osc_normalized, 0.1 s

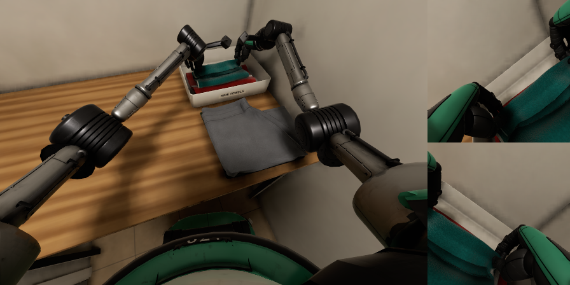R 771 -201 76, 21 13 -97, 94 24 24, 0, tips 17 45 122, 18 60 126, 4 59 125, -12 53 121, -28 54 109. L 736 -23 74, 24 -5 -97, -97 -7 -23, 2, tips 18 -43 123, 20 -61 127, 5 -58 126, -13 -51 122, -28 -54 109. Base. Head -7 49. Camera 151 -9 432, 51 -8 -86, -12 -99 2

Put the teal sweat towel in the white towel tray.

[0.004, 0.000, -0.008, 0.000, 0.000, 0.000, 1.00, 0.000, 0.000, 0.000, 0.000, 0.000, 0.000, 0.000, 0.000, 0.000, 0.000, 0.000, 0.000, 0.000, 0.000, 0.000, 0.003, 0.001, -0.007, 0.000, 0.000, 0.000, 1.00, 0.000, 0.000, 0.000, 0.000, 0.000, 0.000, 0.000, 0.000, 0.000, 0.000, 0.000, 0.000, 0.000, 0.000, 0.000, 0.000, 0.000, 0.000, 0.000, 0.000]
